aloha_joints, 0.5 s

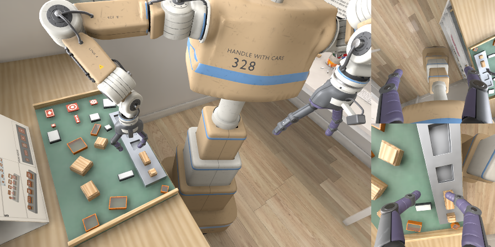R joints 79 83 -115 134 -63 -25 32, 177 -413 77, 0 0 -100, -21 98 0, 51, tips 0 -34 146, 0 33 146. L joints 135 -5 -107 86 -73 46 -89, 345 36 386, 0 0 -100, 0 -100 0, 126, tips 0 75 146, 0 -74 147. Torso joints 621. Base. Camera 670 -359 767, -66 17 -74, 10 98 15
[2.354, -0.083, -1.860, 1.493, -1.274, 0.802, -1.559, 1.00, 0.000, 0.075, 0.146, 0.000, -0.074, 0.147, 1.385, 1.452, -2.013, 2.334, -1.093, -0.441, 0.567, 0.41, 0.000, -0.034, 0.146, 0.000, 0.033, 0.146, 0.621, 0.000, 0.000, 0.000]

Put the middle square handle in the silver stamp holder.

[2.356, -0.082, -1.865, 1.488, -1.275, 0.806, -1.566, 1.00, 0.000, 0.075, 0.146, 0.000, -0.074, 0.147, 1.384, 1.802, -2.075, 2.116, -0.931, -0.296, 0.340, 0.42, 0.000, -0.035, 0.146, 0.000, 0.034, 0.146, 0.620, 0.000, 0.000, 0.000]
